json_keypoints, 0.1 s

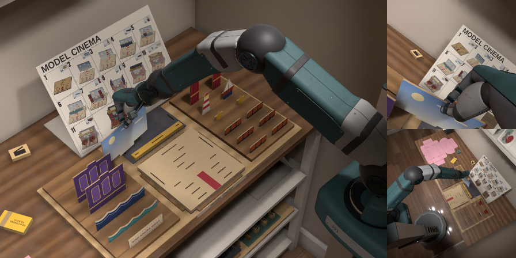R 217 -686 174, 13 -5 -99, 4 -100 6, 0, tips 15 37 124, 17 50 125, 7 45 62. Base. Camera 845 314 1380, -45 -51 -73, -75 66 0
{"arm": {"points": [201.1, -680.1, 292.4, 216.7, -676.2, 173.1, 217.5, -696.1, 174.2], "thumb": [15.2, 36.8, 124.3], "index": [17.4, 49.9, 125.1], "middle": [6.6, 44.7, 62.3]}, "base": [0.0, 0.0, 0.000]}

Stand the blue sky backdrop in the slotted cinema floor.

{"arm": {"points": [203.0, -679.9, 292.3, 218.2, -676.0, 172.9, 218.9, -696.0, 174.1], "thumb": [16.8, 46.3, 121.3], "index": [17.6, 47.3, 123.0], "middle": [6.6, 44.8, 62.2]}, "base": [-24.4, 0.0, 0.000]}
